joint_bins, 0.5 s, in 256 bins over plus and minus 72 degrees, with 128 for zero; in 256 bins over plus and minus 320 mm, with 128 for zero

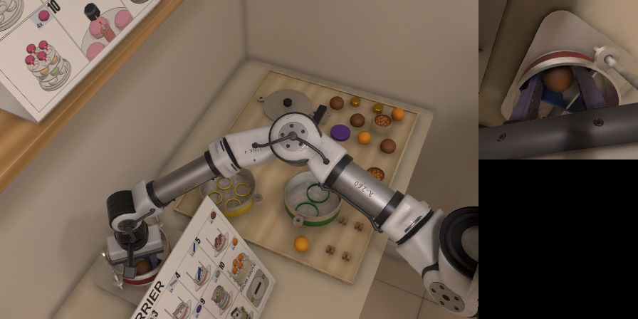R joints 15 107 -120 73 -62 65 -91, 846 175 910, 3 4 -100, 66 75 5, 45. Torso joints 686. Base. Camera 329 494 1954, 36 -52 -78, -85 -52 -5

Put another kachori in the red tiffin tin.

146 135 147 139 124 143 138 103 128 128 128 128
